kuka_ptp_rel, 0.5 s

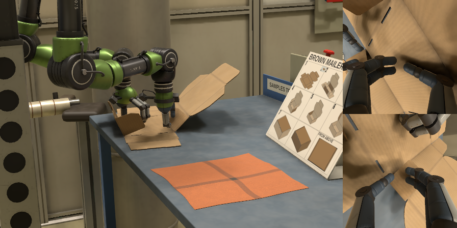R joints -24 -11 105 0 -93 -37, 403 -16 47, 31 56 -77, 36 67 64, 23, tips 0 -21 145, 12 20 147, -12 19 146. L joints -22 -22 109 -4 -93 -35, 333 82 12, 30 -45 -84, -46 70 -54, 13, tips 0 16 129, 12 -14 130, -12 -14 131. Torso joints 714. Base. Camera -243 -1759 536, 34 91 -25, 93 -36 -4

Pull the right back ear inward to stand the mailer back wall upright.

R: PTP_REL {A1 -0.82, A2 0.82, A3 -1.30, A4 0.04, A5 0.57, A6 2.58}
R: GRIP(24.9)
R: SET_middle({middle_x 0.0, middle_y 1.1, middle_z 0.6})
L: GRIP(20.6)
